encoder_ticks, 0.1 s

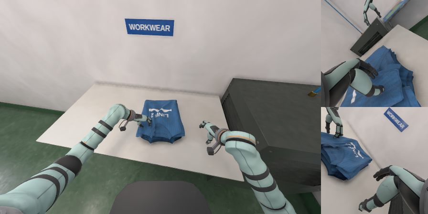R joints -2 30 -11 142 46 -100 54, 358 -221 204, 17 2 -98, 97 14 18, 70, tips 13 -2 104, 18 80 105, 4 80 105. L joints 30 26 -25 87 92 -79 -28, 470 93 115, 5 -16 -99, -24 96 -16, 28, tips 13 -19 104, 18 -60 105, 3 -60 105. Torso joints 357. Base. Head 0 45. Camera 89 0 688, 69 0 -73, 0 -100 0
2024,2389,1921,3669,2569,908,2665,70,13,-2,104,18,80,105,4,80,105,2384,2345,1758,3032,3092,1145,1735,28,13,-19,104,18,-60,105,3,-60,105,357,0,0,2048,2047,2559

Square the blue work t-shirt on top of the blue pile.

2024,2389,1921,3669,2569,908,2665,70,13,-2,104,18,80,105,4,80,105,2332,2367,1796,3068,3123,1172,1699,28,13,-19,104,18,-59,105,3,-60,105,357,0,0,2048,2047,2558
